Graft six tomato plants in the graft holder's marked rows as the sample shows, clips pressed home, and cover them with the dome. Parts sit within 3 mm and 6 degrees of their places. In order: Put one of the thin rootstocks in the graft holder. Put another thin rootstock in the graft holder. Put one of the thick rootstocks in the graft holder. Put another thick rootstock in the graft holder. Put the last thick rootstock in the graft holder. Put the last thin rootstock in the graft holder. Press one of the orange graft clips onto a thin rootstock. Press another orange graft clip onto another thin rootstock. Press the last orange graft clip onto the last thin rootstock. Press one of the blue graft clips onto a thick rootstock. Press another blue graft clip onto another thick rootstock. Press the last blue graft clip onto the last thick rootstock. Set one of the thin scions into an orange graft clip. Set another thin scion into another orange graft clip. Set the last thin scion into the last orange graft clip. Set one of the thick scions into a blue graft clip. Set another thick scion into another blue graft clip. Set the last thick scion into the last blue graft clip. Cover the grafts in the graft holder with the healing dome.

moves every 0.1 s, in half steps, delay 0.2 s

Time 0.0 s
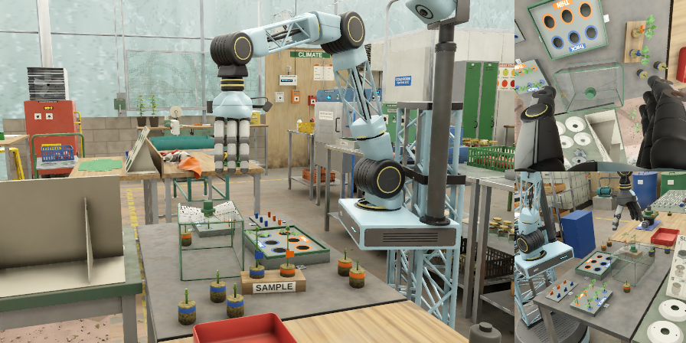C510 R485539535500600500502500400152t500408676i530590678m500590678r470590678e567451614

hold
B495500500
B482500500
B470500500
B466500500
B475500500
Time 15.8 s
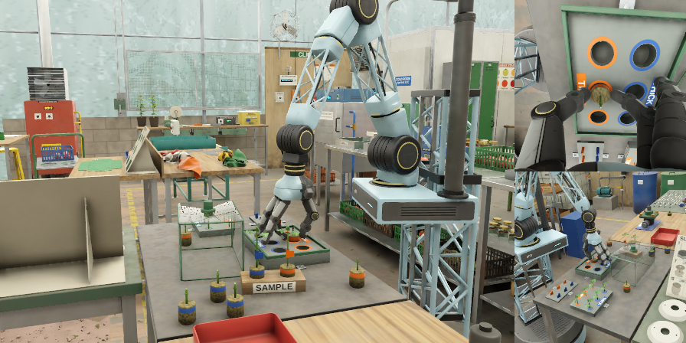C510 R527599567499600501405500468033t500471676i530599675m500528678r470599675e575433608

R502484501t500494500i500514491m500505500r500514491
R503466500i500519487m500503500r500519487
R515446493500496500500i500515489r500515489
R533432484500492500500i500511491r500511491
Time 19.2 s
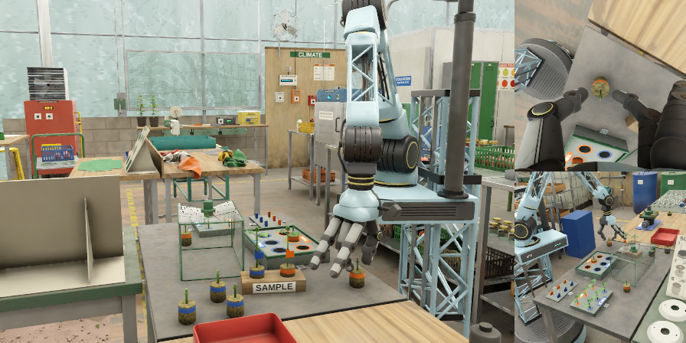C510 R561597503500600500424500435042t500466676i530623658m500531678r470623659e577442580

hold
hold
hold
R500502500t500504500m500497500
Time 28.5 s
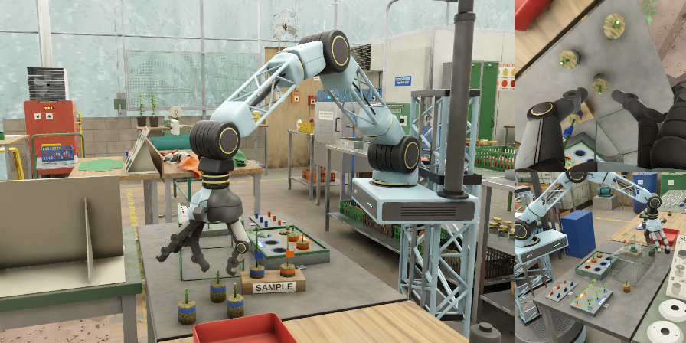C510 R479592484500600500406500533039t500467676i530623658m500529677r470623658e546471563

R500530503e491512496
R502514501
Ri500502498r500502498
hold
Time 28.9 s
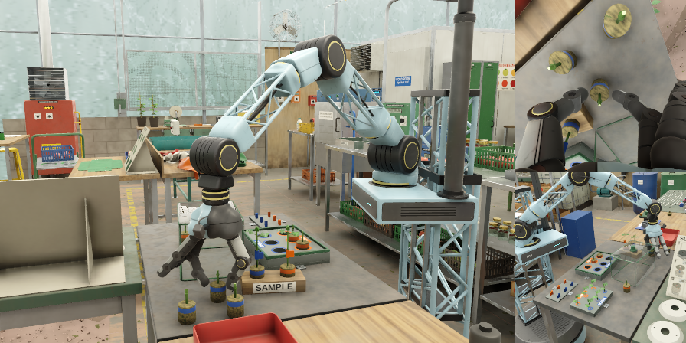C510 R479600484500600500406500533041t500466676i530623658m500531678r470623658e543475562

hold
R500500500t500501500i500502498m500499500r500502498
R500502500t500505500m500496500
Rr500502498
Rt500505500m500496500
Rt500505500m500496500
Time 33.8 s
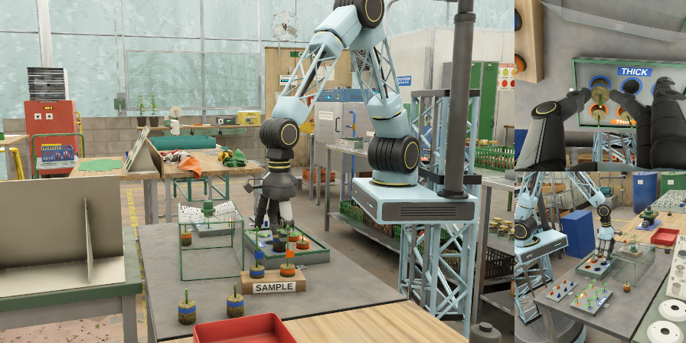C510 R516593545500600500469500595030t500472676i530603673m500526678r470595676e575437593

R500516500
hold
R502504501
hold
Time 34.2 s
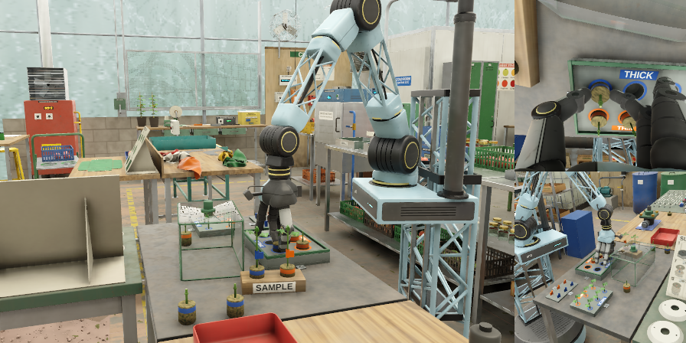C510 R516598545500600500469500595030t500472676i530603673m500526678r470595676e573439590

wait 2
Rt500504499i500503499m500494499
R500502500t500499500i500501500m500499500
Rm500501500
Rt500499500i500499501
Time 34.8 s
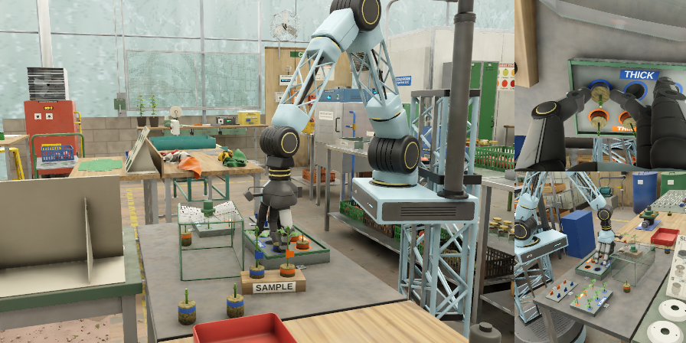C510 R516598545500600500469500595030t500472676i530603673m500526678r470595676e572439590

Rt500499500m500501500
Rt500498500i500502499r500502499
Rt500494500i500504497m500505500r500505497
R499496502t500494500i500511493m500506500r500515492
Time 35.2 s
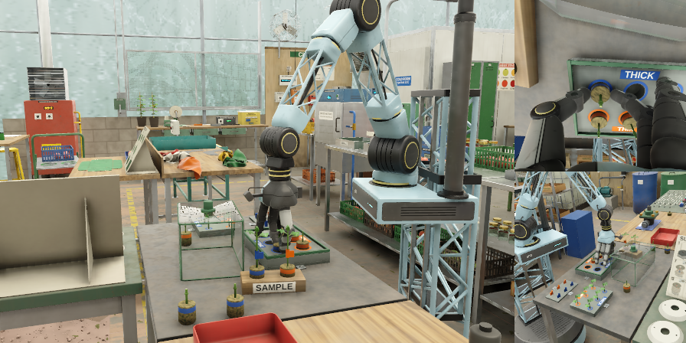C510 R516599545500600500469500595034t500471676i530603673m500528678r470595676e572439590

R499484502i500515489m500504500r500520488
R500466500r500519488
R500436497500498500500i500508494r500513490
R497410490500496500500i500505496r500508493
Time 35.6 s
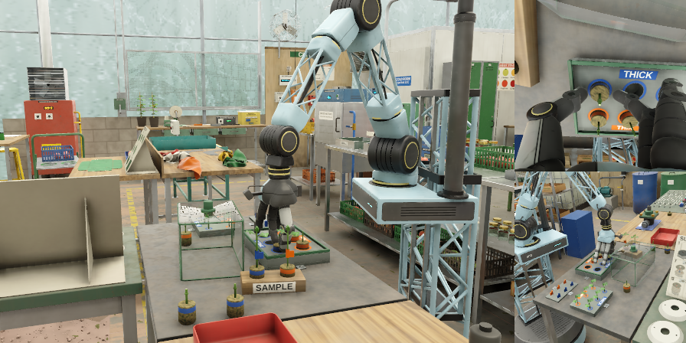C510 R515597545500600500469500595045t500465676i530613667m500533678r470612666e573439591

R492398477500490500500i500505496r500505496
R484402460500484500500i500505496
R478418438501478498500i500505496r500501499
R471432419501474498500i500505496
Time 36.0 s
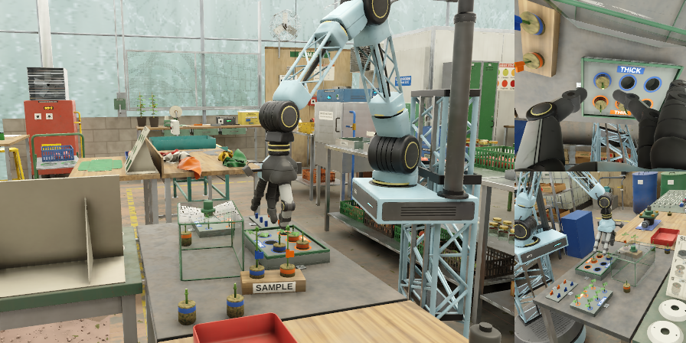C510 R515579542500600499464501593045t500464676i530619662m500533678r470624657e581434597

R469450405500472500500r500501499
R466464398500472500500r500503497
R466480395500472500500i500502498
R463488393500474500500r500504496
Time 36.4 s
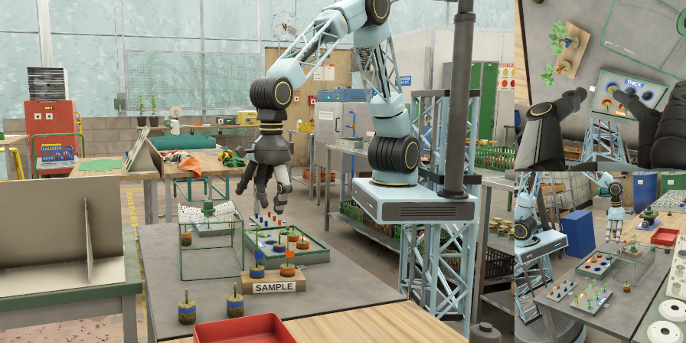C510 R509566526500600500448500586045t500464676i530623658m500533678r470621660e580435595

R463496393498476499500
R465500393497476500500
R465510393499474502500
R467516394499474502500
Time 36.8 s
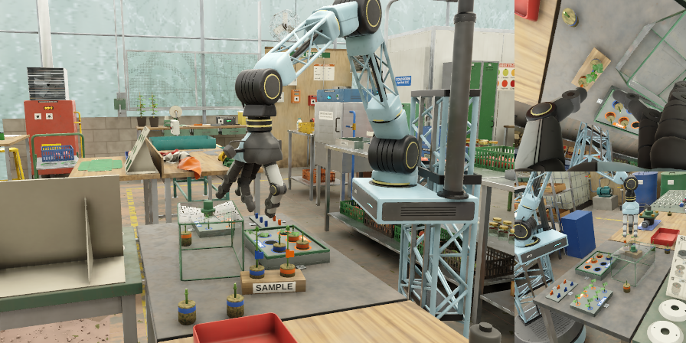C510 R502563504501600500434500575045t500464676i530623659m500533678r470621660e572442583

R465524397497474500500
R464534402497474500500e446572440
R468550409497472500500
R474566418499472502500
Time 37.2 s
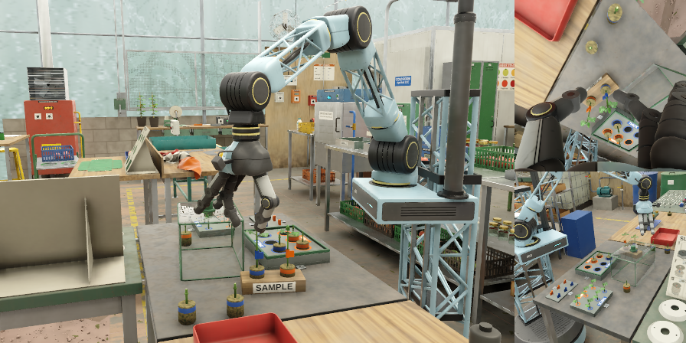C510 R495567483501600500421500561045t500464676i530623659m500533678r470621660e562455570

R481578440499478502500
R489580463497486500500
R495564487497494500500
R497540498
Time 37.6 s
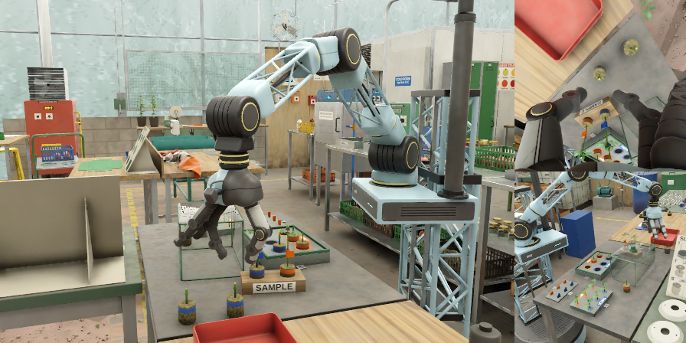C510 R490580468501600501411500546045t500464676i530623659m500533678r470621660e553471558

R500516500
hold
R500502503
hold
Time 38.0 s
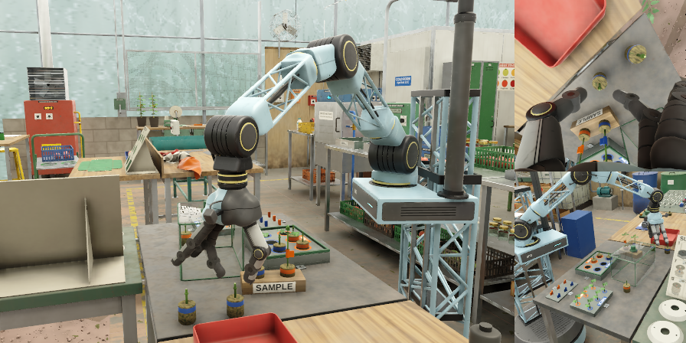C510 R489587467500600500411500545045t500464676i530623659m500533678r470621660e550475555

hold
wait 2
R502516501t500502500m500499500r500503497
R502532501
R500548500
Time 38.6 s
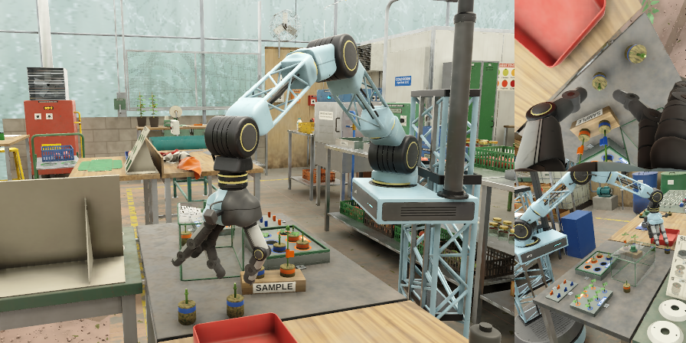C510 R489588467500600500411500545045t500464676i530623659m500533678r470621660e550475555

R500552500
R500544500r500503497
R500530500
hold
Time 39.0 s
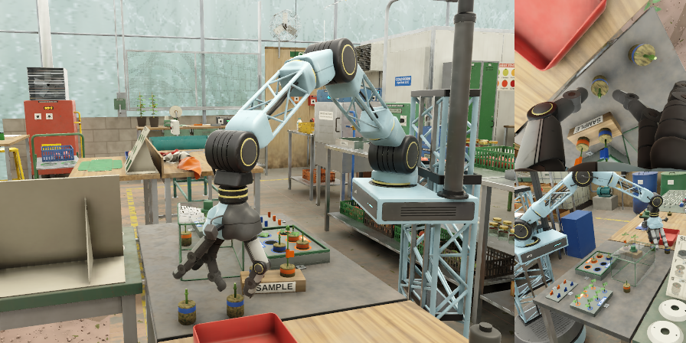C510 R489596467500600500411500545043t500466676i530623659m500532678r470620661e549478553

R502504501r500503497
hold
Rr500503497
Rt500502500i500502498m500498500r500506494
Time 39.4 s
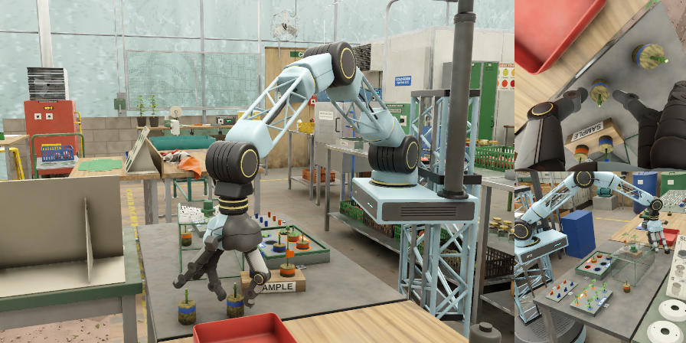C510 R489600467500600500411500545043t500466676i530623659m500532678r470619662e548480552

R499500502t500505500m500494500
R499502502t500505500
Rt500505500m500494500
Rt500505500m500494500
Rt500501499m500498499
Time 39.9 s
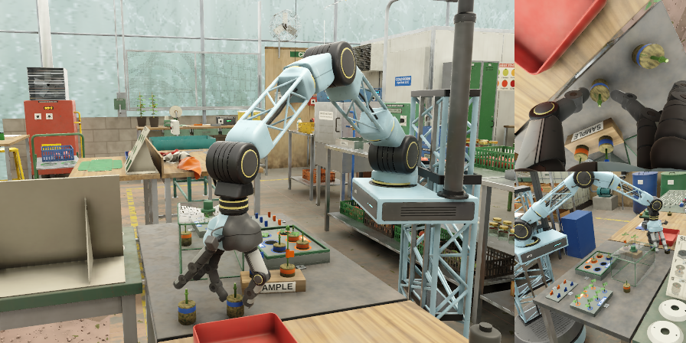C510 R489600467500600500411500545035t500470676i530622659m500528678r470619662e548480552

R500500500t500504499i500501499m500493498r500504496
Rt500507498i500497502m500489496r500501500
Rt500508498i500493506m500488496r500496503
Rt500508498i500492506m500487496r500494505
R500496500i500494504r500492506
